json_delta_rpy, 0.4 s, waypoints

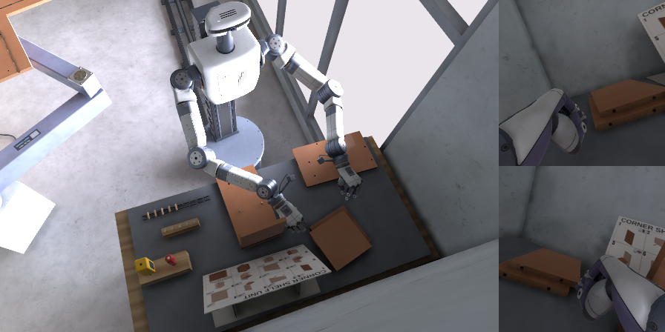R 834 -29 64, 52 37 -77, 84 -4 54, 0, tips 21 44 80, 17 47 124, 7 44 74, -10 41 66, -23 39 60. L 815 188 64, 58 -27 -77, -82 -19 -54, 0, tips 21 -44 80, 18 -48 125, 6 -44 74, -10 -40 66, -22 -39 60. Base. Camera 1058 -401 1412, -38 20 -90, 45 89 0

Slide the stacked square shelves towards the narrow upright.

{"right": {"position": {"x": 4.3, "y": -1.1, "z": -8.3}, "rotation": {"roll": 0.0, "pitch": -0.1, "yaw": -0.2}, "thumb": {"thumb_x": 0.2, "thumb_y": 0.1, "thumb_z": 0.5}, "index": {"index_x": 0.2, "index_y": 0.1, "index_z": 0.1}, "middle": {"middle_x": 0.0, "middle_y": 0.0, "middle_z": -0.1}, "ring": {"ring_x": 0.3, "ring_y": -0.2, "ring_z": 0.8}, "little": {"little_x": 0.1, "little_y": -0.5, "little_z": 0.6}}, "left": {"position": {"x": 3.3, "y": -0.4, "z": -8.1}, "thumb": {"thumb_x": 0.0, "thumb_y": -0.1, "thumb_z": 0.1}, "index": {"index_x": -0.6, "index_y": -0.5, "index_z": 0.4}, "middle": {"middle_x": 0.0, "middle_y": 0.0, "middle_z": 0.1}, "ring": {"ring_x": 0.0, "ring_y": -0.4, "ring_z": 0.8}, "little": {"little_x": 0.0, "little_y": 0.0, "little_z": 0.1}}, "base": {"forward": -0.4, "left": 0.1, "turn_left": 0.0}}
